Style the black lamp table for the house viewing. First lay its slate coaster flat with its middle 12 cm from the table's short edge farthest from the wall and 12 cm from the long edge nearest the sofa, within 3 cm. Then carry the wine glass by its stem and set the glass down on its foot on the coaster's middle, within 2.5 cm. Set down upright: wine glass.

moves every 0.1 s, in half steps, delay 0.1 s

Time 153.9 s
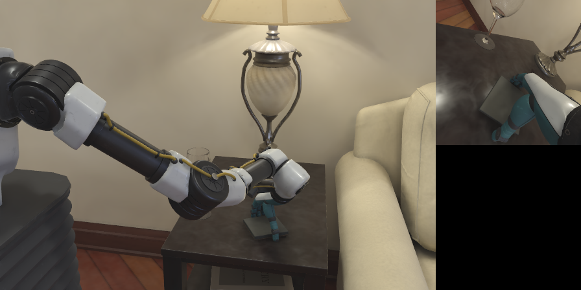C520 R537667529499600501465499594096t515480619i521614620m504615621r488615617l471612597e493600452

R496492496t500512505i500486505r500488504
R496492496500500500500t500510504i500489503m500488503r500488503l501490506
R498494496t500503501i500505498m500491501r500487501l500492504
Rt501494498i500506498m500486501r500487500l500491504
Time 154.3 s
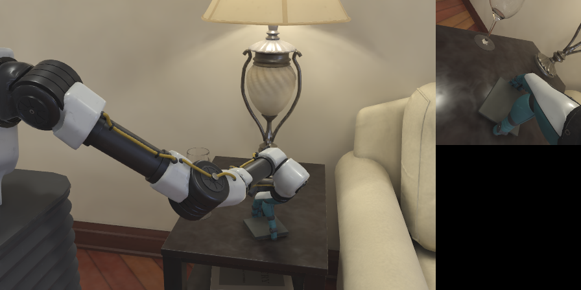C520 R537666529499600502465498594096t515488623i521602625m504603625r488601622l472600605e493599451

Rm500487500r500501500l500491504
Rt500513503i499485503m500497501r500498500l500499500
R498496496t500537506i499474505m500496501r500496500
Rt501554502i499468503m500491501r500494501
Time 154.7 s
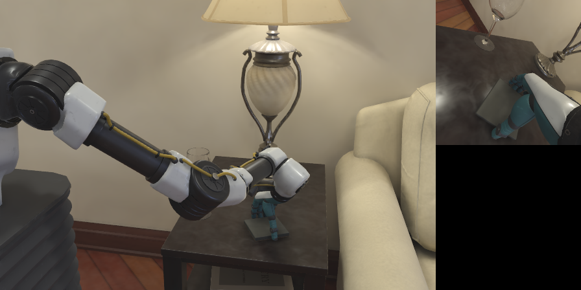C520 R537666529499600502465498594096t516486622i521599625m504597625r487597622l473592608e494599450

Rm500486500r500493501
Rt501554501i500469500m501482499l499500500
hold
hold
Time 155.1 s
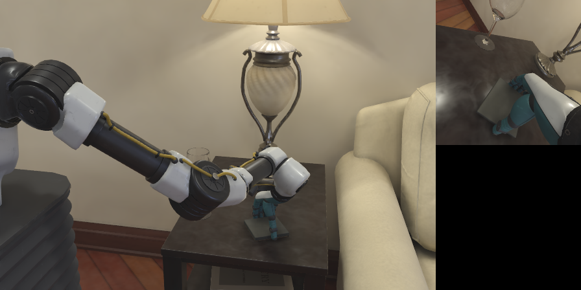C520 R537665528500600501465499594095t516488623i521598625m504597625r487596622l473590609e494599450

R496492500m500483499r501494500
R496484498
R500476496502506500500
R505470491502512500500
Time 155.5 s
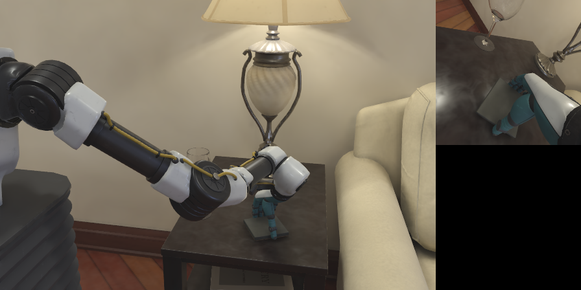C520 R537664528499600501466499594094t516488623i521598625m504597625r488596622l473589609e494599448

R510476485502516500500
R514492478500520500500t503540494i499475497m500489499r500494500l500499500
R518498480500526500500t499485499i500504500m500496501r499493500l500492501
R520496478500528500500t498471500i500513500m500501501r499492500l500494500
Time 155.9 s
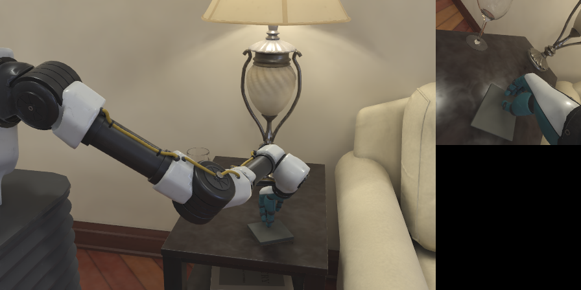C520 R540661525500600501481499598019t517540623i520568625m504579625r488587622l473584611e497596441

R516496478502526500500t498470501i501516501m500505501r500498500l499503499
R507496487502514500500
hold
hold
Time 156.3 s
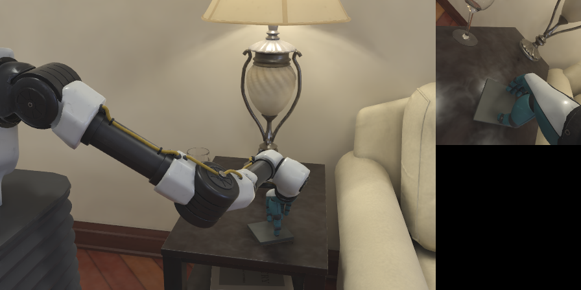C520 R542661523500600502492498600058t515510625i521584626m504584626r488585622l472587610e498595437

R496496498500496500500t500490500i500510500m500510500r500510500l500508497
R494496497500492500500t500478499i500518500m500522500r500522500l500517493
R494494497500488500500t501474495i500528494m500528495r500526496l500523488
R492494499500484500500t500480494
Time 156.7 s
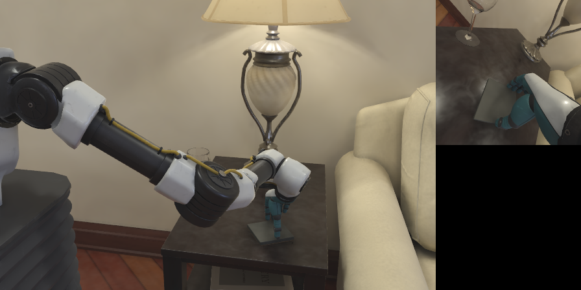C520 R542661522500600502487498599096t515490623i521604625m504604625r488605621l472604603e498594437

R490496499500480500500i500510495r500510496
R488496497500478500500i500507496r500504498
R490496497500478500500
R492494497500482500500
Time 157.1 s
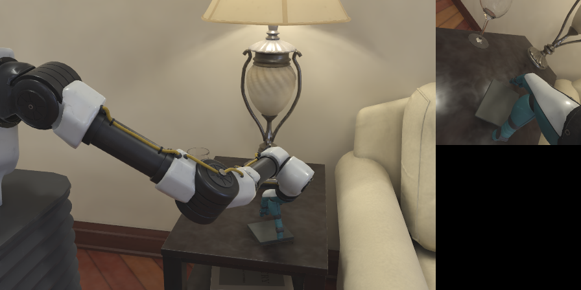C520 R540661522499600502472498596096t515480619i521611622m504614621r488615617l472612597e498595441

R494496499500488500500i500505497
R494496499500492500500
hold
hold
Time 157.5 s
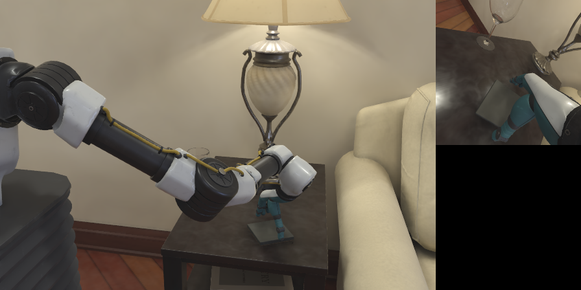C520 R539661522499600502466498594096t515480619i521612621m504614621r488615617l472612597e498595443

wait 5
R498504498500496500500
R496514498500494500500
R496516498
R498512498t500501501i500503498m500499501r500499501l500499501
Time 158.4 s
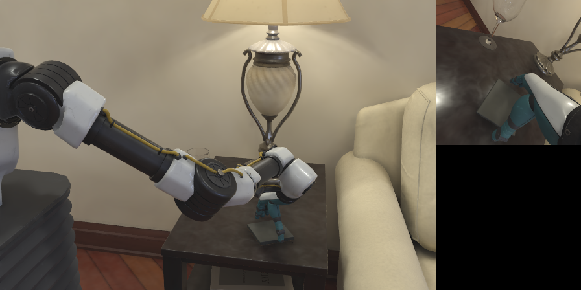C520 R539664522499600502463498593096t515480619i521612621m504614621r488615617l472612597e496596445

R498508496
R496504498i500503498
Rr500499500
hold
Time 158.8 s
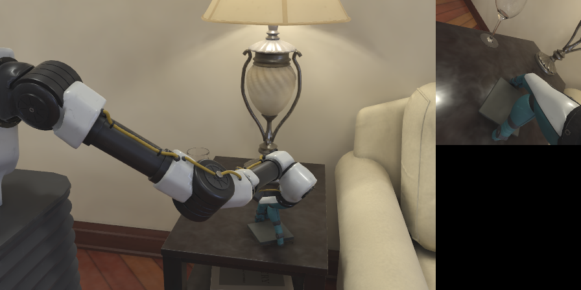C520 R539666522499600502463498593096t515481620i521611622m504613622r488613618l472611598e496597446

hold
Rt500512505i500483504m500488504r500488504l500486508
Rt500513505
Rt500512503i500487502m500489502r500490503
Rt501500500i500500501m500488501r500487500l500498501
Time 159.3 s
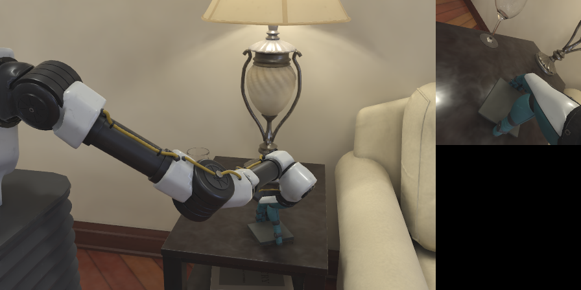C520 R539666522499600502463498593096t515487623i521600625m504604625r488602622l472597606e496597446

Rm500487501r500489500
Rt500498500m500487501r500501500l500491504
Ri501500500m500488500l500500501
Rt499508502i500498500m500501500r500499500l500500501
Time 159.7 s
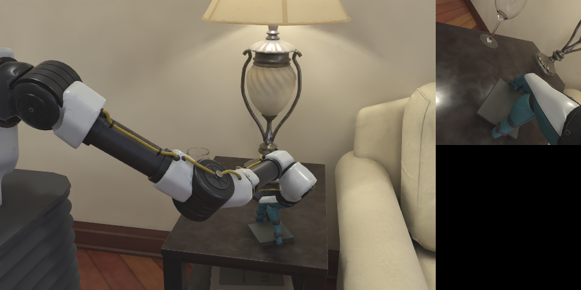C520 R539666523499600502463497593096t516483621i521601626m504596625r488599622l472593608e496597446

Rt500515504i500496501m501500500r500499500
Rt500519504i500494501m500499500
Rm500496500r500498500
Rt499516504r500499500
Rr500498500
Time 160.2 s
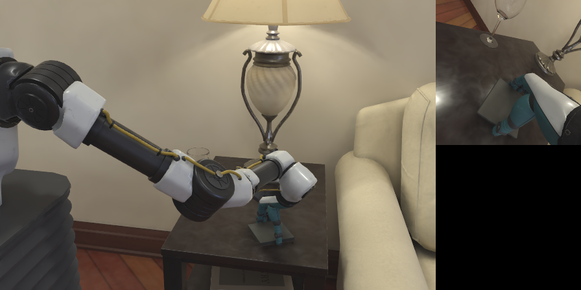C520 R539666522499600502464498593096t516486622i521601626m504597625r488597622l472595606e496597446

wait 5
R502498496
R507498491
R517498488
R522498483
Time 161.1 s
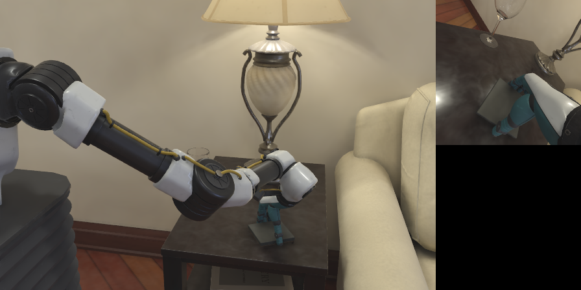C520 R540666522499600502464498593096t516486622i521601626m504597625r488597622l472595606e496596447

R524498483
R522498483
R514498486
R509498489
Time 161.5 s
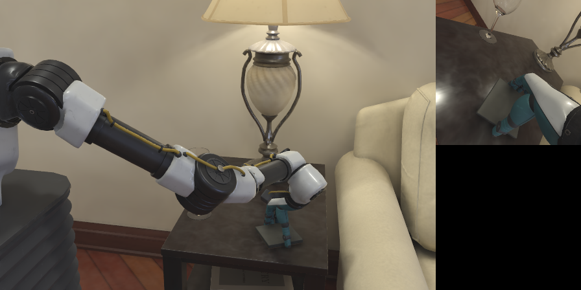C520 R545666519499600502464498593096t516486622i521601626m504597625r488597622l472595606e497595450

hold
R500498496
hold
hold
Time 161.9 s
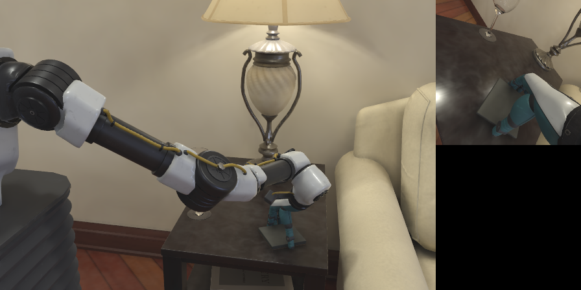C520 R546666518499600502464498593096t516486622i521601626m504598625r488597622l472595606e497594451

Rt500507502i500497501m500498500r500499500
Rt499500500i500501500m500499500r500500501
R498496498t500498498i500502499m500502500r500502500l500502499
R498494498t500495497i500504498m500504500r500504500l500503499
R498492498t500491495i500510495m500514497r500513497l500508496
R498490496t499495497i500515493m500514497r500514496l500512493
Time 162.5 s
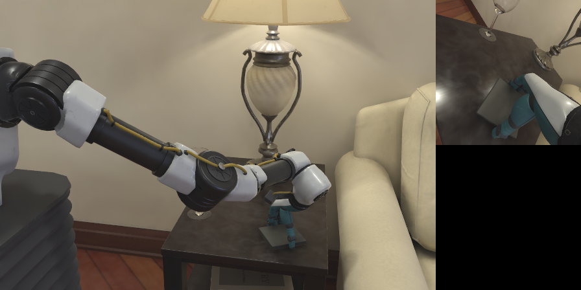C520 R547665518499600502463498593096t516481619i521603625m504604624r488603621l472600605e497594450

R496486498t499501500i500513493m500509497r500510497
R496482498i500506496l500507495
R496474498
R498468496l500501499
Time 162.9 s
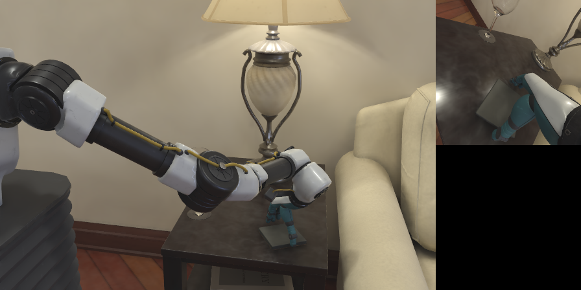C520 R547663518499600501463498593096t515481619i521611622m504613622r487613618l472610598e498593448

R498466498
R496470498
R496478498
hold
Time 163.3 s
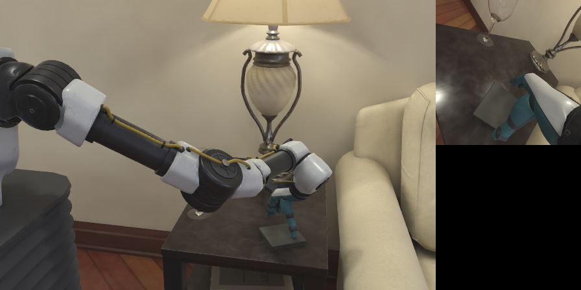C520 R547657518499600502463498593096t515482619i521610622m504613621r487613618l472610598e500591445

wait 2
Ri500503498m500500501
Rt500501501i501502499m500499501r500492502l500498501
Rt500503503i502499501m501497502r500459499l501481508
R498496498t500506503i502497501m502495502r502433473l505444501
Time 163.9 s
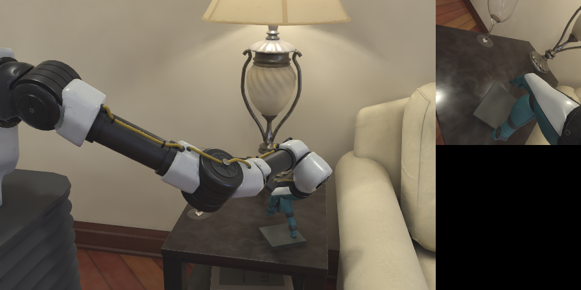C520 R547657518499600502463498593096t515482620i522609623m504612623r487598621l472605601e500591445

Ri502497501m502495502r502441454l507433474
Rm501497502r503472452l505454456
Rl503485462
Rl500499483
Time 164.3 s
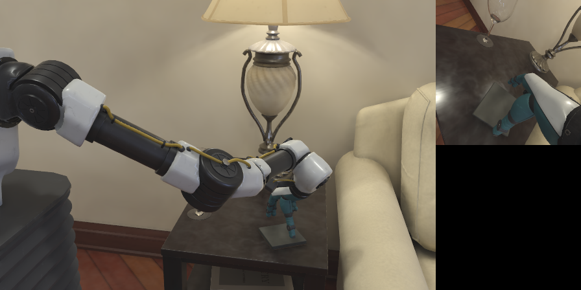C520 R547658518499600502464498593096t515488623i524606624m506607625r490540569l478539565e500591445

Rm500499500l501500496
Rr500500499l501500498
hold
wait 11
R492494501502502502500t500518502i500484501m500488500
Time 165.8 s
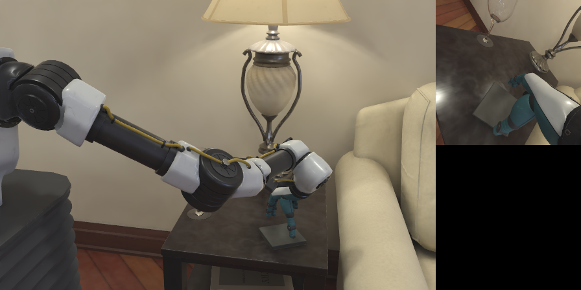C520 R547658518499600502463498593096t515488623i524606624m506606625r490540566l479539560e500591445

R489494505504506504500
R483494510507512507500t500516501i500487500m500488500
R480494514509518509500t500512500i500488500m500488500
R472494517512522513500t500514500i500487500m500488500
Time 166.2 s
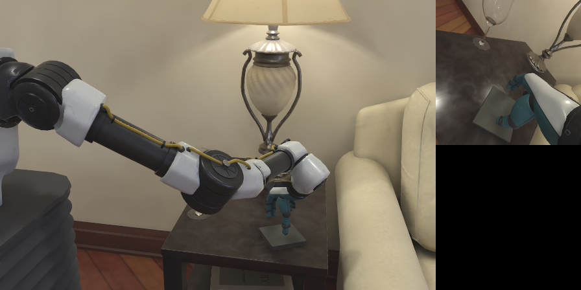C520 R544657521494600506471492596066t515508624i524587625m506591625r490540566l479539560e500591442

R468494522514524516500t500514500i500487500m500488500
R466494522514526518500t500504500i500495500m500488500
R466492522514528520500t500502500i500495500m500490500
R464494522516528520500t500502500m500495500
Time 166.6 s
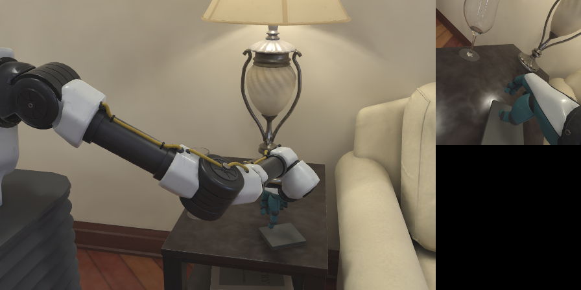C520 R537657526484597518491481598042t515518625i524575625m506575625r490540566l479539560e500591435

R464496520516528520500m500497500
R464498518516526520500t501509498i500496499m500495498r500500499l500500499
R466496518516526520500t500501500i500499500m500499500l500501500
R466498516516526520500r501500500l500500501
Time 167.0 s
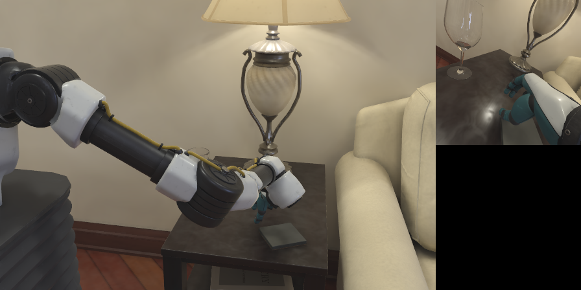C520 R530656531475591533514470594031t515524624i524571625m506570624r490540566l479539559e499591430

R465500514516528520500r500500501l500500501
R463500514518528520500i500501500
R465498512518526518500
R465498510518526520500
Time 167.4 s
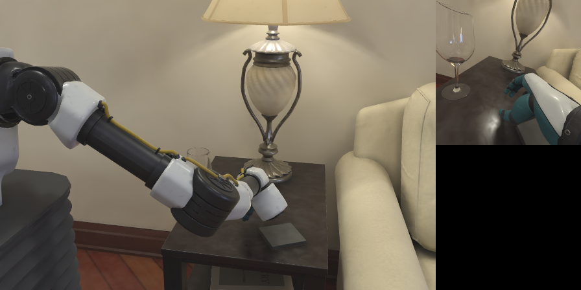C520 R523657535470582549537462585036t515521625i524572625m506572625r490540566l479539560e497593425

R465498508518526520500
R463498508518526520500
R465496508518524520500
R462496506518526520500
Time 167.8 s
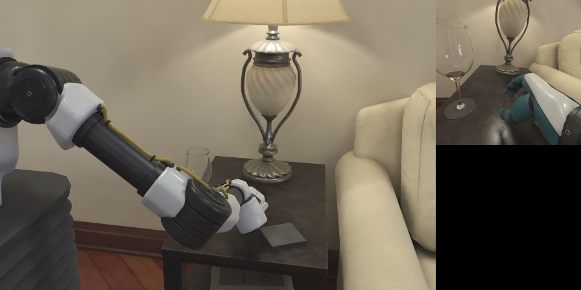C520 R516657537470569565557458571036t515521625i524572625m506572625r490540566l479539560e493598421

R464496504518526520500
R464494502520526518500
R464492500520524518500
R464492498518524520500
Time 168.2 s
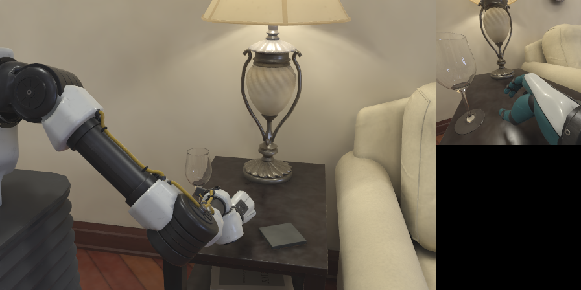C520 R510656537475555579575459552036t515521625i524572625m506572625r490540566l479539560e486604417

R464492500518526520500
R466494498518526520500
R463494496518526520500
R465492496518524520500
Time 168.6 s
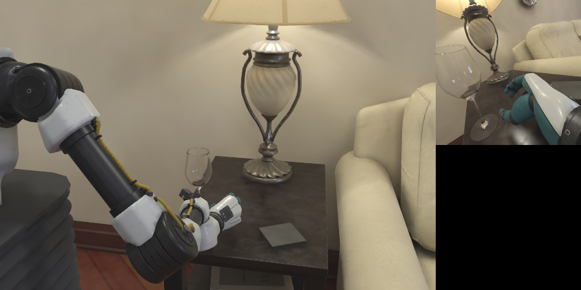C520 R503655537483541590588466532036t515521625i524572625m506572625r490540566l479539560e477611415

R465492496518526520500
R465492496518526520500
R465494494518526520500
R465494494516526520500
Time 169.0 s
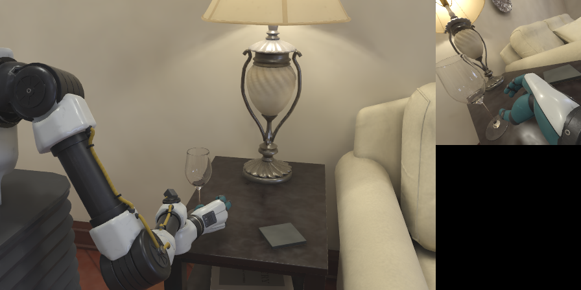C520 R496653537496527596597477510036t515521625i524573625m506572625r490540566l479539560e464619414

R465492494516526520500
R465492496516526518500
R467492496514524518500
R473494497512520517500
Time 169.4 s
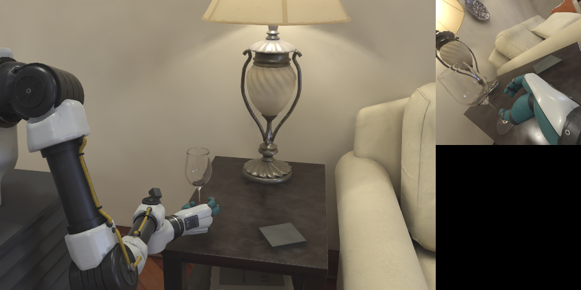C520 R490652536511516598599490490036t515521625i524572625m506572625r490540566l479539560e450625415

R477496497510516513500
R483496496507512509500
R488494497505508507500
hold
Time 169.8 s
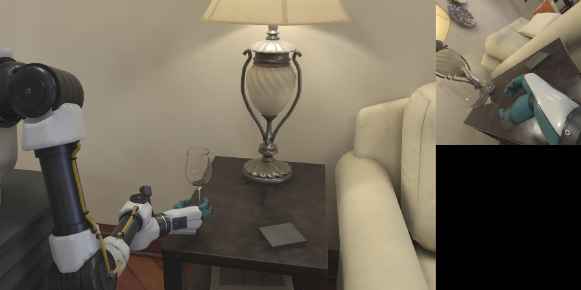C520 R487652535519512597598499480036t515521625i524572625m506572625r490540566l479539560e443627417

hold
R498498500500500500500
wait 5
R500498500
hold
hold
hold
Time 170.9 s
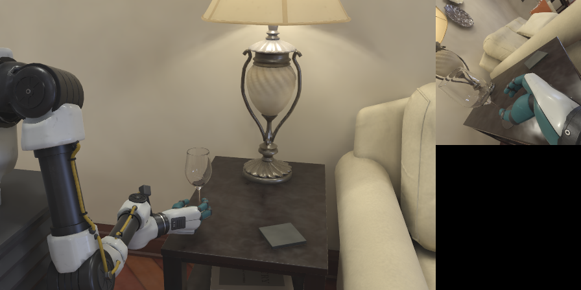C520 R487652535520512597598500480036t515521625i524572625m506572625r490540566l479539560e443627417

R499498510t500504499i500499500m500498499r500500499l500500499
R503498522t501514497i499495499m500494498r500500497l500500498
R504500534t500506499i500498500m500498500r500500499l500500499
R505500540t501514497i499493499m500494499r500501498l501500498
R507500541t500499501i500500501m500500501r500500501l501500501
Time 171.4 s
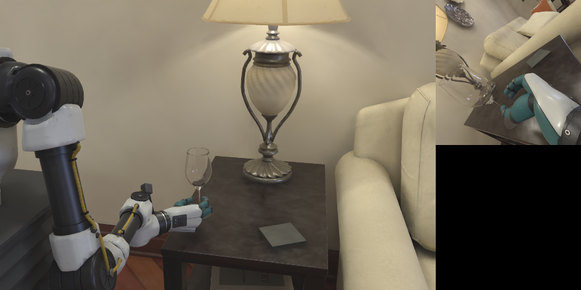C520 R488652541520512597598500480024t515530623i523569625m506569624r490540565l478539559e442629424

R506498538t501510498i500494499m500494499r500500499l500500499
R505498530t500496501i501500500m500500501r500500502l500500501
R502496520t499493502i501500501m500501501l500500501
R499496510t499490502i500502501
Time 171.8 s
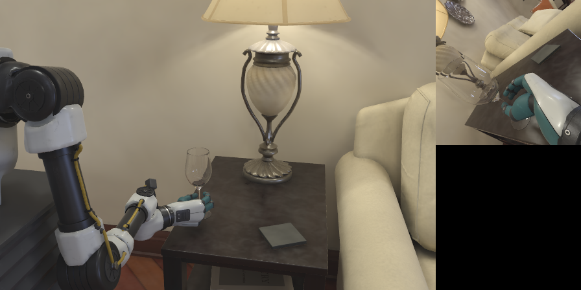C520 R489653548520512597598500480016t516535622i524565624m506565625r490540565l479539559e443630430

hold
hold
hold
Rt500501500i500499500
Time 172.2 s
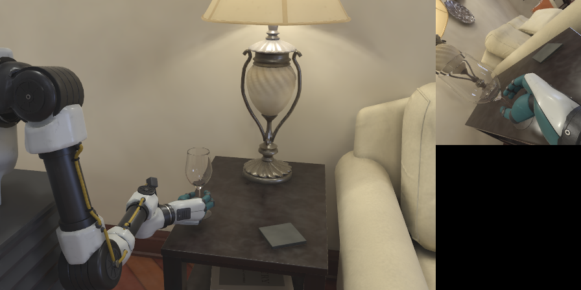C520 R489652549520512597598500480025t515527624i523566625m506567625r490540566l479539560e443630430

Rt500505499i500498499m500498499r500500499l500500499
Rt500503500i500497500m500497500r500499500l501500500
Rt500504499m500498499r500500499
Rt501508498i500496499m500496499r500500497l500501498
Rt500500501i500499500m500499500r500501500l499500500
Rt500503500i500498500m500498500r500500499l500500499
